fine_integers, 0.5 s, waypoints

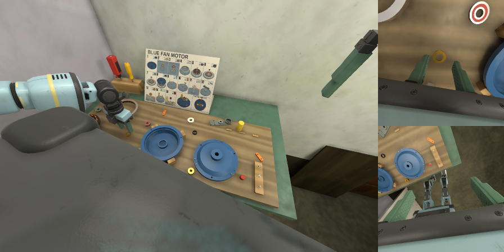R 405 -150 432, 0 0 -100, 0 -100 0, 110. L 338 494 63, -1 0 -100, 0 -100 0, 46. Base. Camera 115 36 572, 57 30 -77, 46 -89 0
40531,-15035,43214,-31384,23,61,11000,33826,49420,6334,-31395,6,157,4637,0,0,0

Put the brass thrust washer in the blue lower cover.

40538,-15042,43209,-31385,21,66,11000,33383,49707,3045,-31383,8,116,4637,1,-2,0
